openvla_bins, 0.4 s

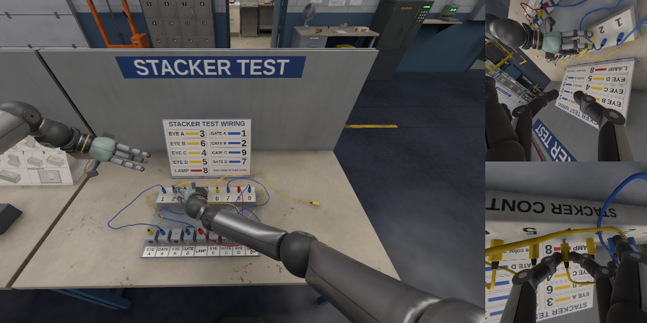R -215 129 862, -25 -11 96, -96 18 -23, 8, tips 0 -14 145, 23 77 145, 0 12 146, -23 77 145. L -363 -5 673, 72 31 62, -62 -9 78, 23, tips 0 21 145, 23 -102 129, 0 -19 147, -23 -99 133. Base. Head 0 45. Camera 789, 0 -70 -71

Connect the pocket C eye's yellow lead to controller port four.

128 128 129 128 128 128 1 128 128 128 128 128 128 128 129 128 128 128 128 128 128 128 128 128 128 46 128 128 128 128 128 128 128 128 128 128 128 128 128 128 128 128 128
